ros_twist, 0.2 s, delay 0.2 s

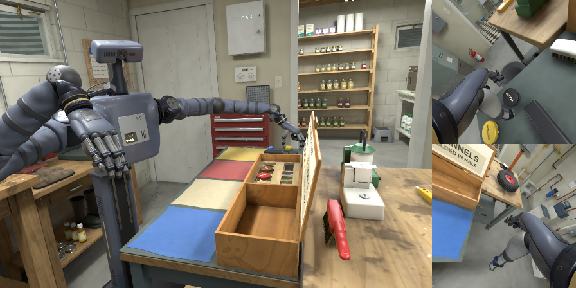R 469 -317 247, 0 0 -100, 100 0 0, 96, tips 15 -12 123, 21 106 124, 4 106 125, -13 107 122, -28 104 102. L 474 715 36, 0 0 -100, -98 -17 0, 69, tips 14 -5 124, 23 -89 125, 6 -89 125, -10 -40 66, -21 -40 59. Base. Camera 1039 -618 432, -61 75 -25, 78 62 -7

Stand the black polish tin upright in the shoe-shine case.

right_twist: {linear: {x: 0.000, y: 0.000, z: 0.000}, angular: {x: 0.00, y: 0.00, z: 0.00}}
right_gripper: {position: 0.096}
right_thumb: {thumb_x: 0.000, thumb_y: 0.000, thumb_z: 0.000}
right_index: {index_x: 0.000, index_y: 0.000, index_z: 0.000}
right_middle: {middle_x: 0.000, middle_y: 0.000, middle_z: 0.000}
right_ring: {ring_x: 0.000, ring_y: 0.000, ring_z: 0.000}
right_little: {little_x: 0.000, little_y: 0.000, little_z: 0.000}
left_twist: {linear: {x: 0.002, y: 0.005, z: -0.068}, angular: {x: 0.00, y: 0.00, z: 0.00}}
left_gripper: {position: 0.069}
left_thumb: {thumb_x: 0.000, thumb_y: 0.000, thumb_z: 0.000}
left_index: {index_x: 0.000, index_y: 0.000, index_z: 0.000}
left_middle: {middle_x: 0.000, middle_y: 0.000, middle_z: 0.000}
left_ring: {ring_x: 0.000, ring_y: 0.000, ring_z: 0.000}
left_little: {little_x: 0.000, little_y: 0.000, little_z: 0.000}
cmd_vel: {linear: {x: 0.000, y: 0.000}, angular: {z: 0.00}}
